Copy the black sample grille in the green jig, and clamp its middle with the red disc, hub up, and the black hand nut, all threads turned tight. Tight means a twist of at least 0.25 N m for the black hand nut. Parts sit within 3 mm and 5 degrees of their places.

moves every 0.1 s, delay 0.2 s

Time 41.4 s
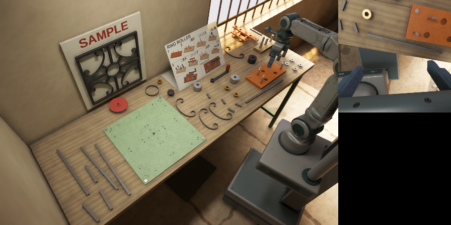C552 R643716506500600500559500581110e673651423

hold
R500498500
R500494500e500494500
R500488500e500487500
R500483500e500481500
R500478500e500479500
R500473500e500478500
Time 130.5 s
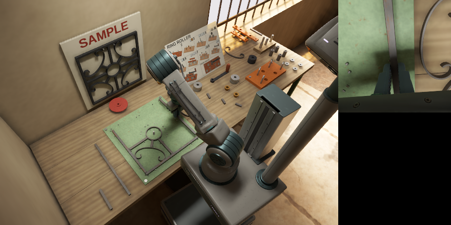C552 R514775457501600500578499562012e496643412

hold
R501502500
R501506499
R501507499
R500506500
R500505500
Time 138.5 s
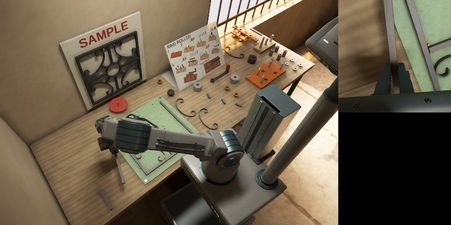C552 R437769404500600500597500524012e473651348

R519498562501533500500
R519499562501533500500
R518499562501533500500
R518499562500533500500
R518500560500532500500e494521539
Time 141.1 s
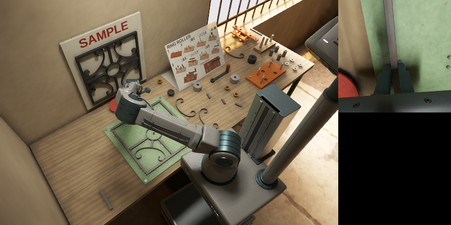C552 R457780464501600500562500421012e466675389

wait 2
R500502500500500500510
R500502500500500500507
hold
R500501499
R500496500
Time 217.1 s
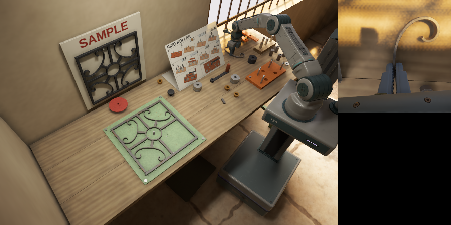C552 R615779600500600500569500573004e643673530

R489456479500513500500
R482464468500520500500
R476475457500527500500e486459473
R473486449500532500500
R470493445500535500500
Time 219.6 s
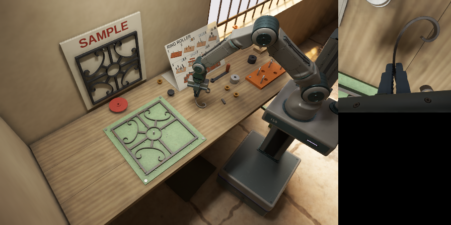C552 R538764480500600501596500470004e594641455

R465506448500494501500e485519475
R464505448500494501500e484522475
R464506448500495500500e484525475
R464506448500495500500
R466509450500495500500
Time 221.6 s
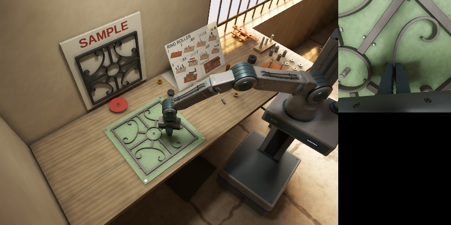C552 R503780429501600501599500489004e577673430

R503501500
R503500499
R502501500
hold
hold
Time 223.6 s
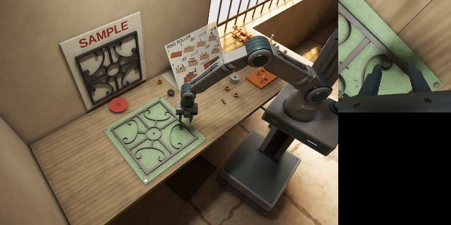C552 R530769449499600500600501502044e590646443

R551500539500492499500e520478528
R551500539500492500500e521481529
R551500539500493500500e521483530
R551500540500493499500e522485531
R551500540500492499500e523487531
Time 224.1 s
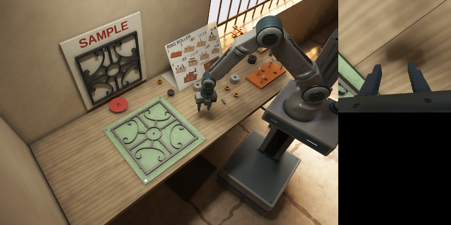C552 R557769469499600500599501516044e600635457

R550500538500492500500e524489531
R548500537500493500500e524490530
R541500531500494500500e521493526
R530500523500496499500e515496519
R517500513e509497510
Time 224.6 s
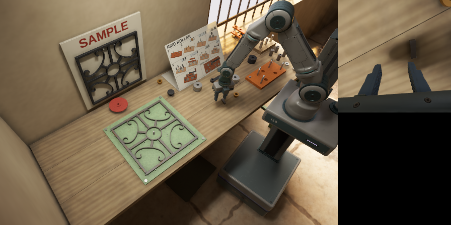C552 R582769487499600500596501529044e613629473

R508500506
hold
hold
hold
R500509500500499500480
R500518500
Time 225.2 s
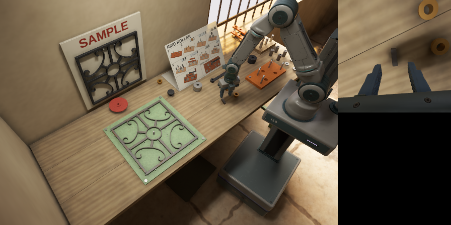C552 R586769491500600500595500530044e615628476

R500525500
R500524499
R500520499
R500513500
R500508500
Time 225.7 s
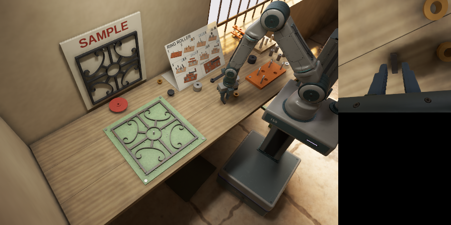C552 R586779490500600500595500531024e608636479

R500504500
hold
hold
R500500500
hold
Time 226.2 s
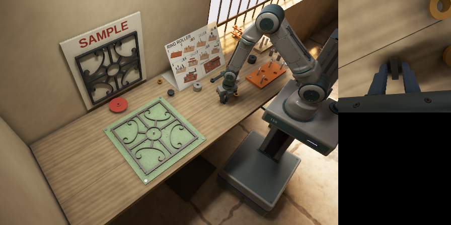C552 R586782491500600500595500531024e606638480

R500500500500500500476
R500500500
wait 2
R500498500
R500491500
R499482499500499500500
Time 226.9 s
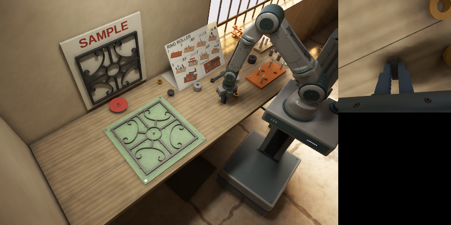C552 R586782491500600500595500531011e606638480

R492474494501496500500
R483472487501493500500
R469478478502489501500
R459486471502485501500
R452493466502482501500
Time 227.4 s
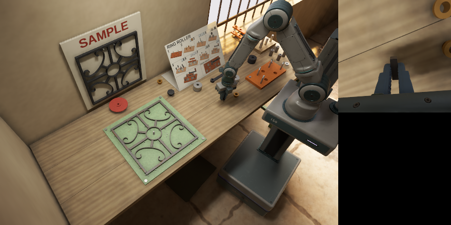C552 R579771486499600501592500540011e610630472

R449498464502482501500e481509477
R449500464502481502500e480512479
R449500464502481502500e481513480
R449500464502481503500e481515480
R449500464502481503500e481517482
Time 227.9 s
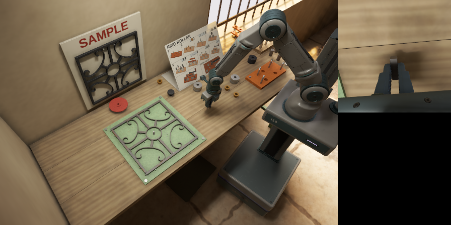C552 R553769468496600504574500568011e600635459

R449500464502481503500e481518484
R449500464502481503500
R449500464501481503500
R449500464501481503500
R449500464501482503500
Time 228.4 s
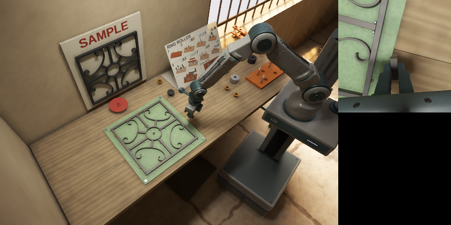C552 R527769450490599505546500589011e590645451

R450501464501482503500
R453504466501483503500
R459507471500485503500
R472511480500489502500
R484513489500494502500
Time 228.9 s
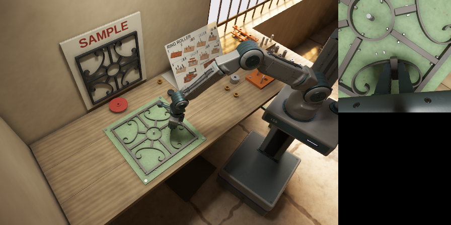C552 R502771433485599503517500599011e581661444

R493509496
R498503499500499501500
hold
hold
R500503500
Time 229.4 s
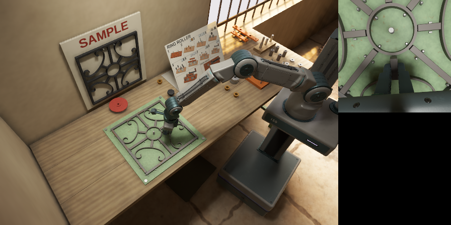C552 R497775430483598502511500599011e578667443

R500506500
R501507500e498505502
R501506500e500503504
R502504500
R502502500
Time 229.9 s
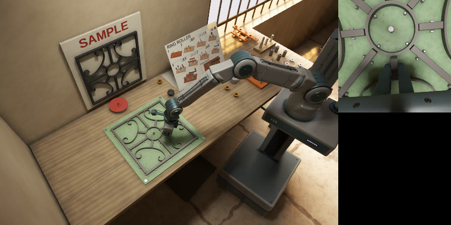C552 R498777430483598502511500599011e578668444

R501501500499500496500
R501502500499500492500
R500505500499500489500
R500505500499500488500
R500504500499500492500
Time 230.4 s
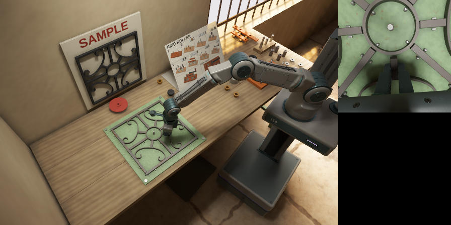C552 R498779430492600501511500599011e576674444

R500503500
R500502500
R500502500
hold
hold
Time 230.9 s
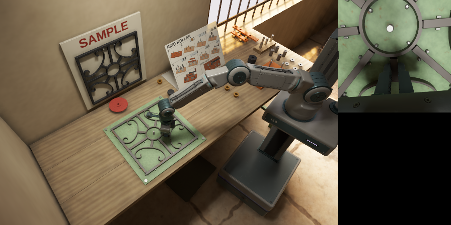C552 R498781430499600500511500599011e574680444

R500501500500500500510
R500501500500500500508
hold
hold
R500498500
R500490500
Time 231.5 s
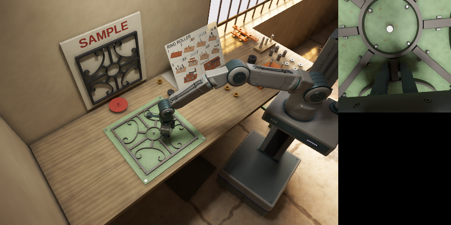C552 R498781430499600500511500599019e574680444

R501480501
R505469508
R509464514500500499525
R511469518
R510480516
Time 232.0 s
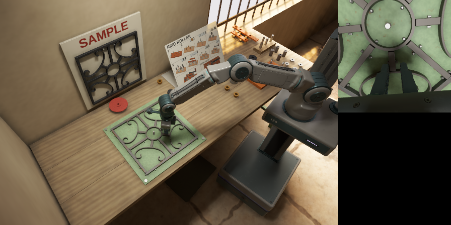C552 R500770433499600500511500599034e577670446

R506491510
hold
hold
hold
B502500499
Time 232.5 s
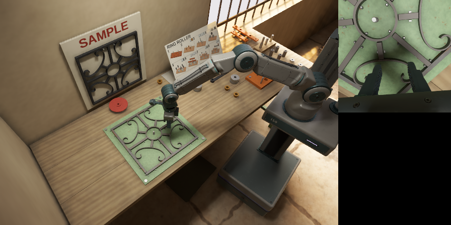C552 R502764437500600500511500599044e580665450

B509500494
B518500487
B529499479
B538499473
B547499468
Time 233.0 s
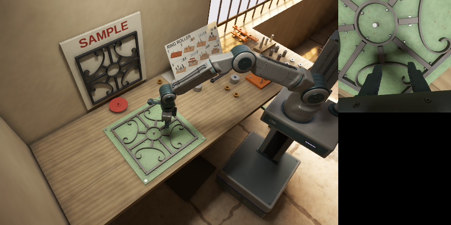C552 R498764438500600500514500599044e575665448

R500501500 B554498464
B561498458
B566497455
R499500500 B569497454
B572497451
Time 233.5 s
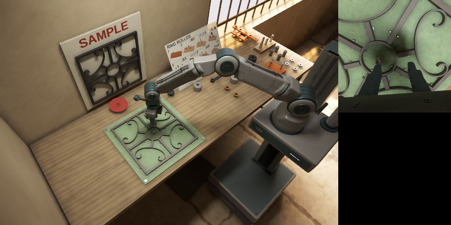C552 R477764442500600500528500596044e555665442

R500500501 B573497451
B572497451
B569497452
B566497455
B561497458
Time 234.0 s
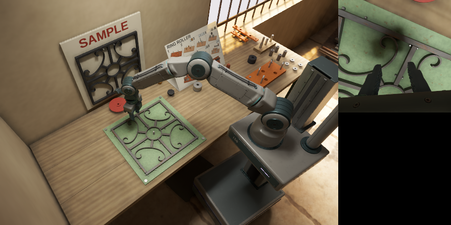C552 R451764452500600500544500590044e528665438

B555498463
B547498469
R501499499 B539499475
B530499480
B520499488
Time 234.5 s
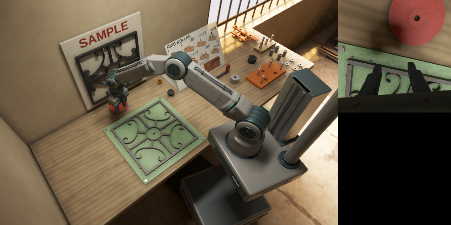C552 R434765463500600500555500583044e508665439

R500500499 B510499494
hold
hold
hold
hold
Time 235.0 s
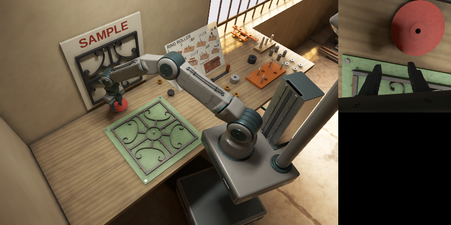C552 R430764464500600500557500582044e504665438

R500500506501504501516 B500500500
R501500514502509503500
R501499525504514505500
R501499530505517505500
R501499527504516505500
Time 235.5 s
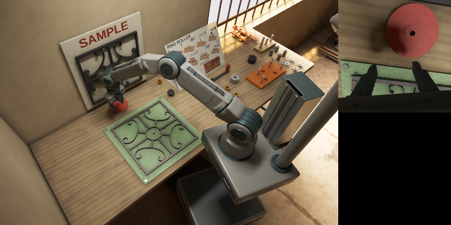C552 R431764469496600503566500575060e505664439

R501500519503512504500
R501500511502507502500
hold
hold
hold
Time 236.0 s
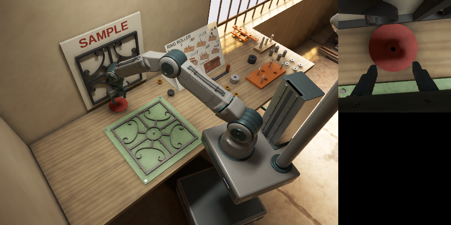C552 R431764478492599509579501562060e506664440

R497504503501499500484
R494510507
R491518509
R491521510
R494522506
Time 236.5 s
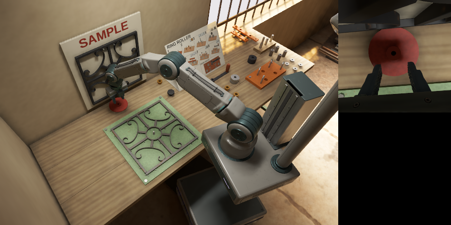C552 R429768480492599510578500563044e504669441

R497520503
R499516501
R500512500
R500508500
R500505500
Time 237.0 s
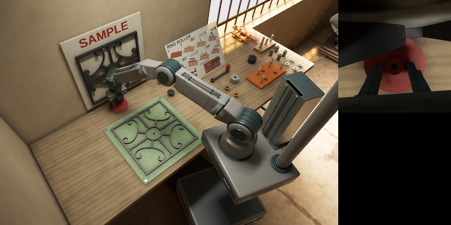C552 R427778482492599510578500563044e501678442

hold
hold
R500501500500500500460
R500501500500500500460
R500501500500500500460
hold
